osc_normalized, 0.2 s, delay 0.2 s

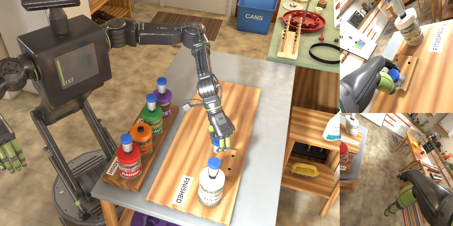R 359 -351 281, 0 0 -100, 100 0 0, 96, tips 15 -12 123, 21 106 124, 4 106 125, -13 107 122, -28 104 102. L 602 257 66, 0 0 -100, -98 18 0, 26, tips 15 -26 124, 24 -67 125, 6 -68 125, -10 -43 56, -22 -41 51. Base. Camera 1112 -414 991, -56 48 -68, 65 76 0

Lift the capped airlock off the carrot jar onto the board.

[0.000, 0.000, 0.000, 0.000, 0.000, 0.000, -1.00, 0.000, 0.000, 0.000, 0.000, 0.000, 0.000, 0.000, 0.000, 0.000, 0.000, 0.000, 0.000, 0.000, 0.000, 0.000, 0.000, 0.000, 0.000, 0.000, 0.000, 0.000, -0.10, 0.000, 0.065, 0.000, 0.000, -0.059, 0.000, 0.000, -0.060, 0.000, 0.001, 0.014, 0.026, -0.005, 0.004, 0.014, 0.000, 0.000, 0.000]
